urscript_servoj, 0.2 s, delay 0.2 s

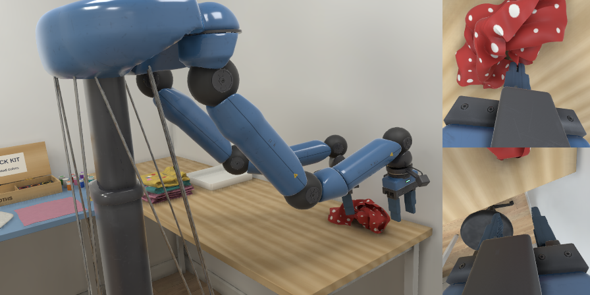R joints 4 31 81 3 -102 -95, 642 -245 903, 17 3 -99, 99 2 17, 51. L joints -27 35 65 1 -89 -16, 615 -57 858, 16 -10 -98, -67 -74 -3, 2. Torso joints 667. Base. Camera -304 -1041 1368, 42 88 -20, 89 -44 -7
servoj([0.0706, 0.5370, 1.4162, 0.0456, -1.7865, -1.6526]) # right
rq_move(115) # right
servoj([-0.4631, 0.6122, 1.1423, 0.0206, -1.5612, -0.2786]) # left
rq_move(251) # left
set_torso([0.667])
set_base([0.000, 0.000, 0.0000])

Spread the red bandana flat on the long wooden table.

servoj([-0.4599, 0.6164, 1.1357, 0.0248, -1.5603, -0.2993]) # left
rq_move(210) # left
set_base([0.000, 0.000, 0.0003])
